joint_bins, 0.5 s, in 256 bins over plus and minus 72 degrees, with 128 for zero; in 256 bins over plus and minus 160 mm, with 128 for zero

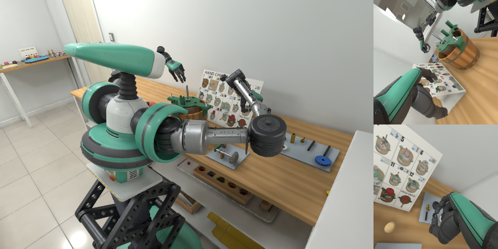R joints 109 65 -82 118 62 -87 69, 550 -253 182, 0 0 -100, 95 -31 0, 3, tips 18 33 106, 19 58 108, 7 44 67, -10 41 60, -22 41 54. L joints 108 46 -78 48 135 -95 -100, 627 284 223, 23 -29 -93, 27 94 -23, 76, tips 16 -1 124, 24 -93 126, 6 -92 125, -10 -40 66, -21 -39 60. Torso joints 154. Base. Camera -267 -662 669, 60 61 -52, 68 -73 -9

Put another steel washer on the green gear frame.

137 119 136 133 155 138 92 0 128 128 128 128 128 128 128 128 128 128 128 128 128 128 128 128 128 128 128 128 128 128 202 128 128 128 128 128 128 128 128 128 128 128 128 128 128 128 128 128 128 128
